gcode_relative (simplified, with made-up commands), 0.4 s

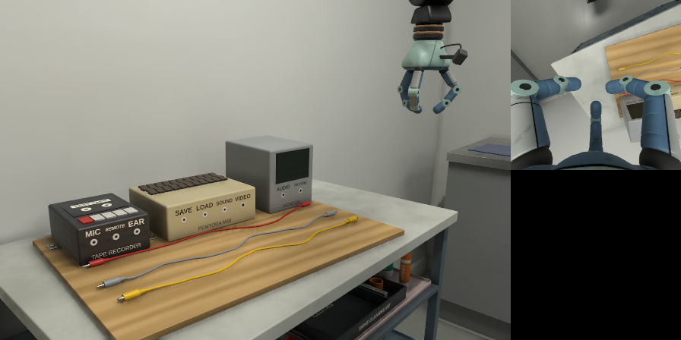R 388 -122 1151, 0 0 -100, 69 72 0, 37, tips 0 -32 135, 21 12 133, -21 12 133. Base. Camera -162 744 1256, 77 -59 -24, -60 -80 0

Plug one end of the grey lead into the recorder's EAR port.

G91 G1 X0.0 Y0.0 Z0.0 A0.0 B0.0 C0.0 S24.8
M100 (thumb) 0.0 6.5 0.2
M100 (index) -1.8 -1.3 0.2
M100 (middle) 1.8 -1.3 0.2
M100 (base) -16.5 52.5 0.4
